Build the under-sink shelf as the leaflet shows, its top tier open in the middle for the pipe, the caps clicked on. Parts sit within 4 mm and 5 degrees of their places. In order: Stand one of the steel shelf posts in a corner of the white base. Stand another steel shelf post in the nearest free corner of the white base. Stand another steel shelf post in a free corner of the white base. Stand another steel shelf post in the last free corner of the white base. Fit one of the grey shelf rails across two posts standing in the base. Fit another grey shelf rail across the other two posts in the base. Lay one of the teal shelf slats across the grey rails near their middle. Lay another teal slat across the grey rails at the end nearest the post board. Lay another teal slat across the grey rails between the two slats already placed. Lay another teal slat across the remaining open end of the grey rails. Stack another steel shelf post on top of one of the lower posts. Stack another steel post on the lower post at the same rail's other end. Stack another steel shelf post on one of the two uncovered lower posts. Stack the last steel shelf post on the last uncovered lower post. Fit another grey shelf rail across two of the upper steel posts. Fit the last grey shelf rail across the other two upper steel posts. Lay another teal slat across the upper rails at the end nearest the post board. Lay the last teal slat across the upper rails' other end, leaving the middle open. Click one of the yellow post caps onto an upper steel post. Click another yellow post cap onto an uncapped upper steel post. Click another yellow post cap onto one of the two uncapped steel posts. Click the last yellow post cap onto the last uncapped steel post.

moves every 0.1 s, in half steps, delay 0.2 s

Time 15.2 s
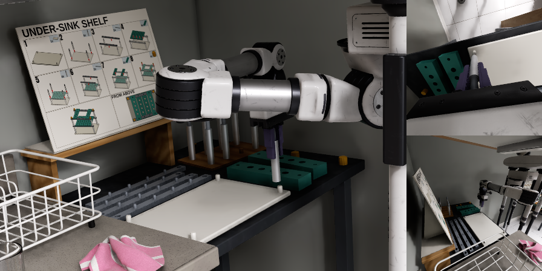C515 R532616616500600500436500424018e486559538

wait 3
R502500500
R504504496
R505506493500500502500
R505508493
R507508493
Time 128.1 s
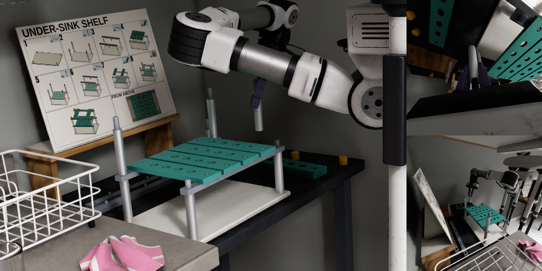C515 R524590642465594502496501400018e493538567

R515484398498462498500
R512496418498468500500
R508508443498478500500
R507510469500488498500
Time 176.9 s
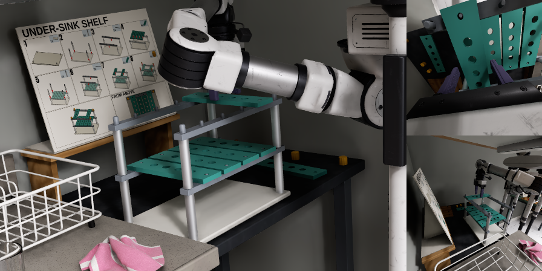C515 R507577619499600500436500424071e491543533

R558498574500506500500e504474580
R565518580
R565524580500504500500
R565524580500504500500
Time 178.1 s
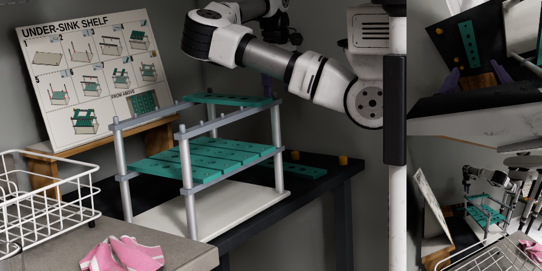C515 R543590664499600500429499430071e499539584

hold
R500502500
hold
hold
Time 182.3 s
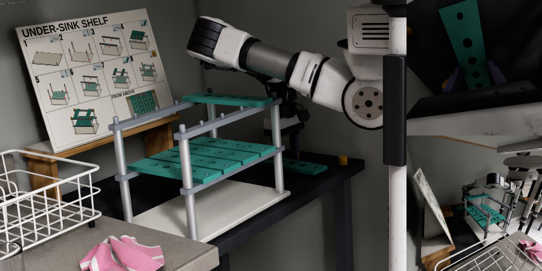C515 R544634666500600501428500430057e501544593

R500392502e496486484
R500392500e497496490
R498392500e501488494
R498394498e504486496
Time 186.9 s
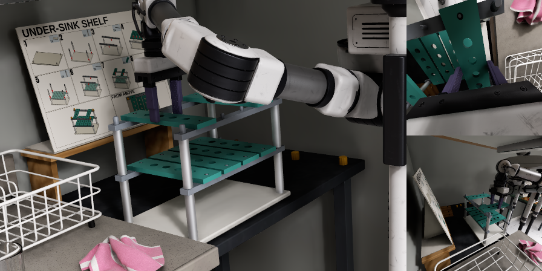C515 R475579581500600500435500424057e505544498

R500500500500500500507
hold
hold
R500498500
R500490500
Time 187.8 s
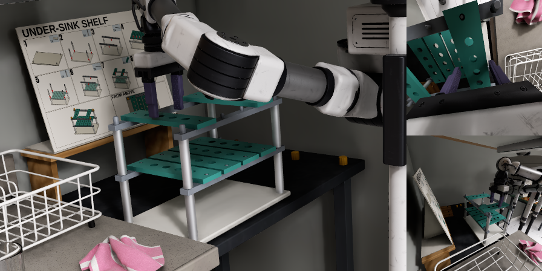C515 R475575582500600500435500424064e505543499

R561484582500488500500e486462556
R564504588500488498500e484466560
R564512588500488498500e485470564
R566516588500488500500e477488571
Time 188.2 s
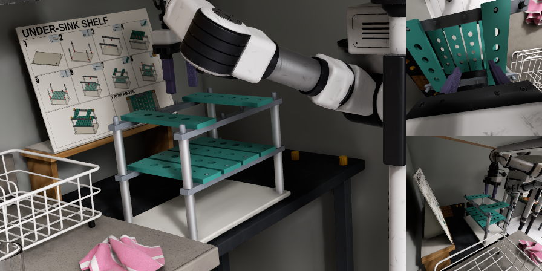C515 R486567596499600500441500419064e503534508

R566516588502488500500e468506580
R566516590502488500500e473504583
R564516590500488500500e472512593
R564514588500488500500e478512597
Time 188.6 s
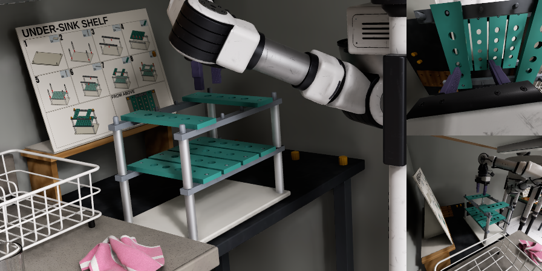C515 R499571615500600500449500414064e498531524

R564514588502488500500e490502596
R566516588502488500500e492512599
R566516588502488500500e497516605
R566516590500488500500
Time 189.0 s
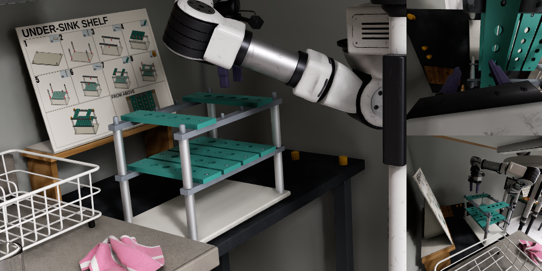C515 R513574634500600500457500410064e494532544

R564516590500488500500
R566514588502488500500e521504600
R564514588502488500500e521524602
R564516588502488500500e529522602
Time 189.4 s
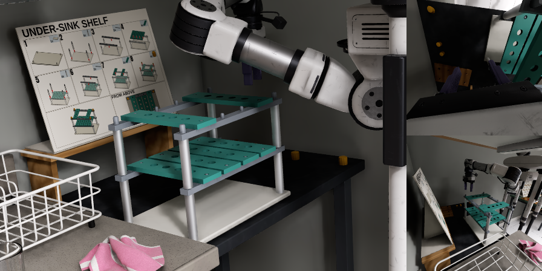C515 R527577653500600500465500406064e495533566

R564520588500486500500
R563524586500488500500
R561536582502490500500
R554556575502490500500
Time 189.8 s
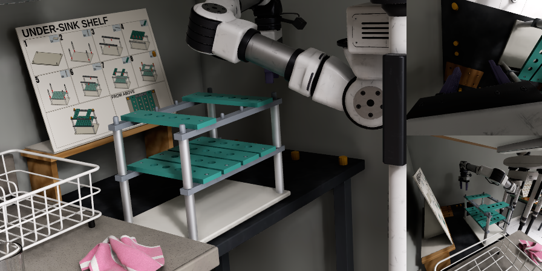C515 R541581672500600500474500403064e502537588

R543574560502492500500
R530592541502494500500
R519602524
R507608511500498500500
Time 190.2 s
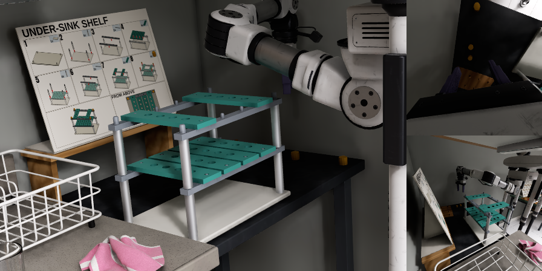C515 R551593686500600500481500402064e510542604

R502602504
R502584500
R502556498
R500526498
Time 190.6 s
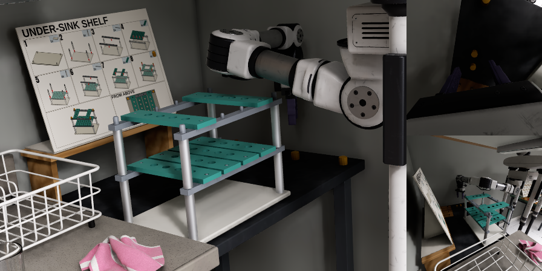C515 R553615689500600500482500402064e511552609

hold
hold
hold
R500500500
R504506500500502500500e504490502
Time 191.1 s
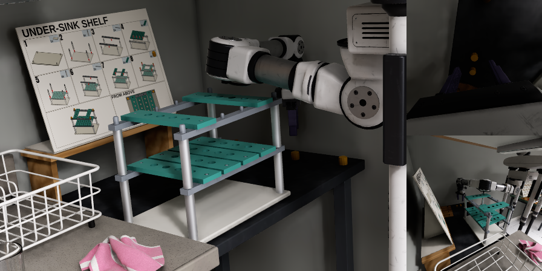C515 R553621688500600501482500402064e510556609

R512518499498504500500e515474508
R518528498498506500500e523456510
R514534497498504498500e529444511
R504534498e533438509
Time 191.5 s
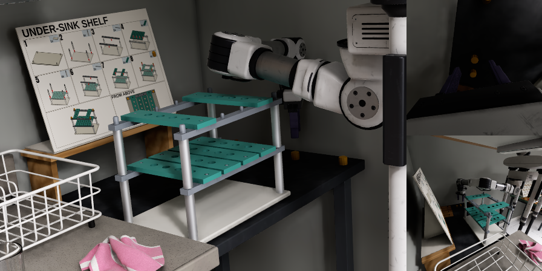C515 R555623688500600500480500402064e511554609

R492528501502498500500e535440506
R486518503502496502500e532448503
R486508503502494500500e524462501
R490502503502496500500e512478499
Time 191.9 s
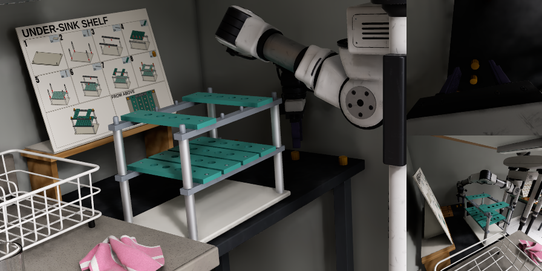C515 R555630688500600500480500402064e518541611

hold
R498502500
hold
hold
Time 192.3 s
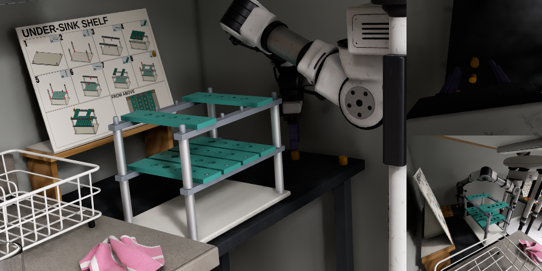C515 R553630689500600501482501402064e521536612

R500500500500500500472
hold
hold
hold
hold
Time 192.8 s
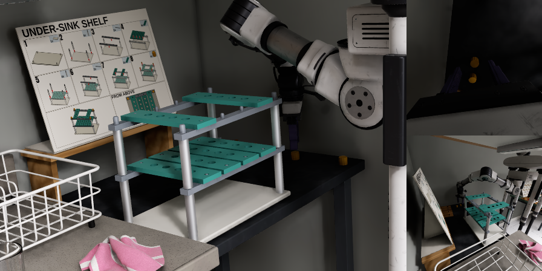C515 R553630689500600501482501402054e521536612

hold
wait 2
R500504500
R500524500
R502546500e493530509
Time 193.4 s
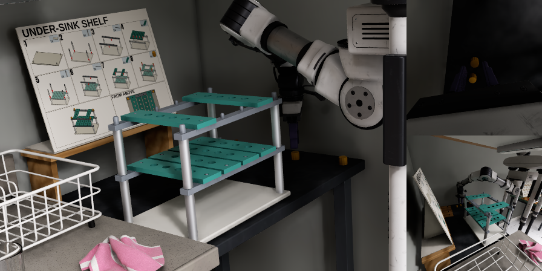C515 R553630689500600501482501402036e521536612

R502548500e491534509
R500526500
R500508500
hold
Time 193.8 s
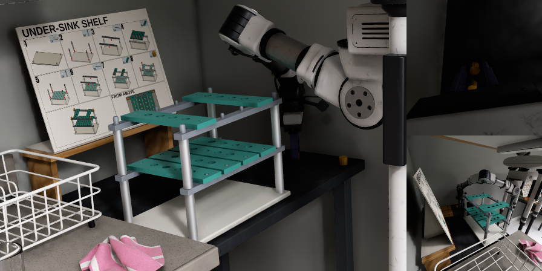C515 R553639689500600501482501402036e520541613

hold
R500500500500500500464
hold
hold
hold
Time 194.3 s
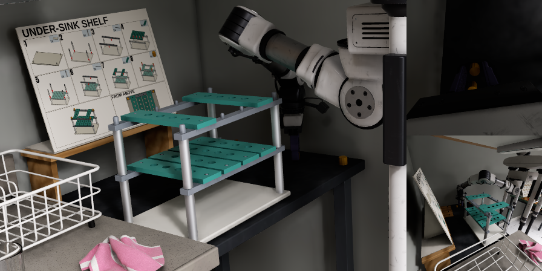C515 R553639689500600501482501402036e520542614

hold
hold
R500498500
R500492500
R500482500e491502493
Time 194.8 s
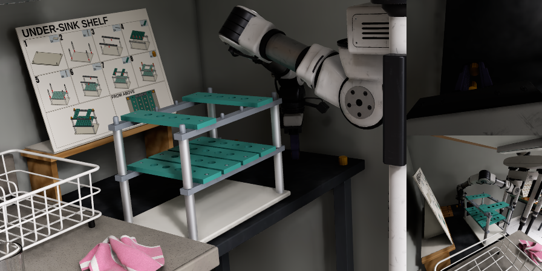C515 R553639689500600501482501402022e520542614

R496454496500498500500e474506479
R487424489500494500500e460506466
R472410479500486500500e451506455
R459412470500478500500e450500447
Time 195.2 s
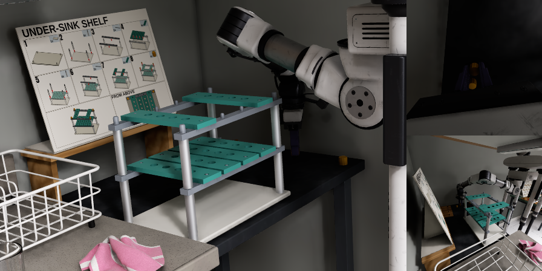C515 R553634689500600501482501402022e518542612

R447422459500472500500e449500439
R439430452500468500500e451502437
R436434448498466500500e455500432
R436434448498466500500e461498434
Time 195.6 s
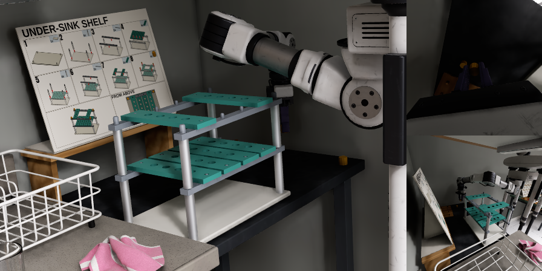C515 R545616682500600502497502400022e507542600

R436434450500466500500e465498435
R434436451500466500500
R434436449498466500500e477486436
R436434448498468500500e478498440
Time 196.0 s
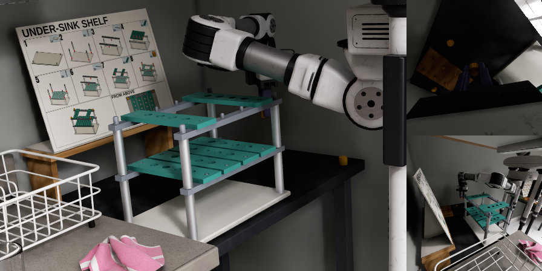C515 R531602671499600502522502402022e498542586

R434434451500468500500
R432436451500466500500
R434434449498466500500
R436436448498466500500
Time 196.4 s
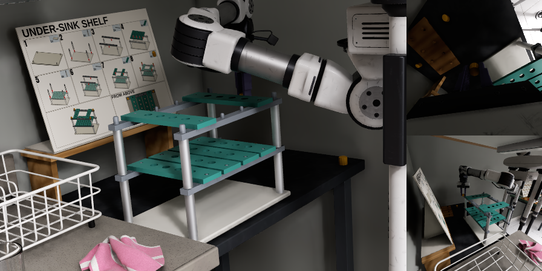C515 R518588660499600502545502411022e494540572

R434440449500466500500
R434448449500466500500
R449476459500474500500
R467506473498484500500
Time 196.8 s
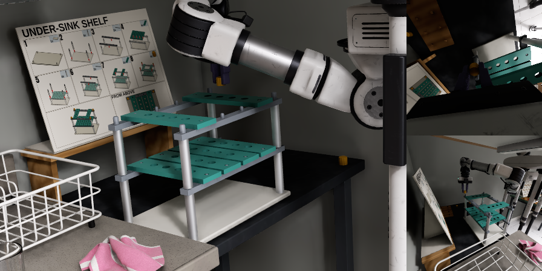C515 R504574649499600501566501425022e494533560

R485518488498492500500
R494510497
R498504498500498500500
hold
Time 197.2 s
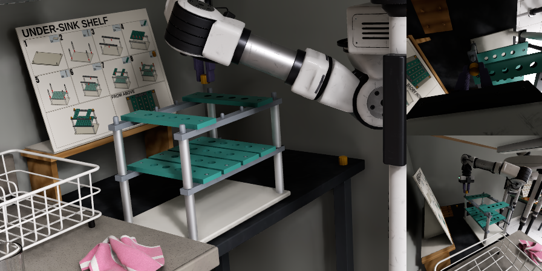C515 R496573643499600501576501435022e494532553

hold
hold
hold
R502500502
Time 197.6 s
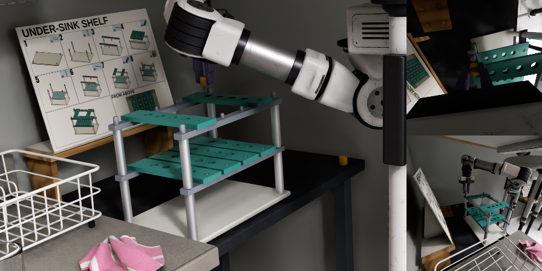C515 R496573642499600501576501435022e493533553

R505502506
R507504507
R507504509
R507504507
R507504507
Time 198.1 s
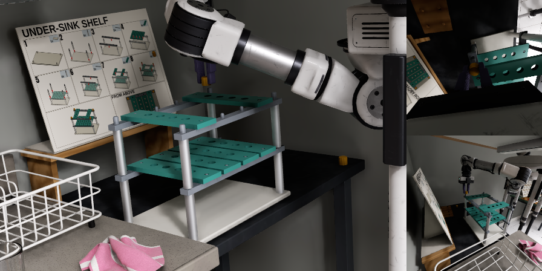C515 R497574643499600500576501435022e493533554

R507506507
R505508508
R502510504
R500512500
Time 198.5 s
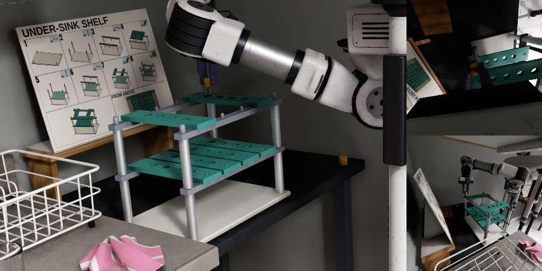C515 R498575645499600500576501435022e493533556

R500512498
R500512498
R500512500
R500512500
